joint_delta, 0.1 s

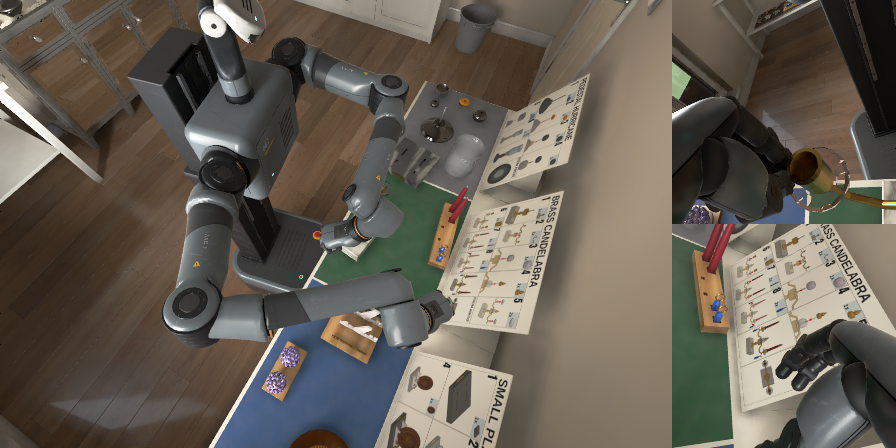R joints 71 89 -69 104 111 -50 -19, 600 -303 221, 0 0 -100, 71 71 0, 60, tips 16 8 124, 27 85 124, 6 85 125, -13 40 66. L joints 90 14 -69 88 123 -84 -70, 347 -183 192, 1 6 -100, 95 32 3, 0, tips 18 -50 118, 24 -57 125, 6 -49 121, -14 -43 57. Torso joints 601. Base. Camera 455 -516 996, -14 43 -89, 95 31 0

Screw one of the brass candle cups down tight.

R500500500502498500502500t500500500i500500500m500500500r500500500 L499502501502499499500500t502487492i498519492m500508496r500500500 B500500500
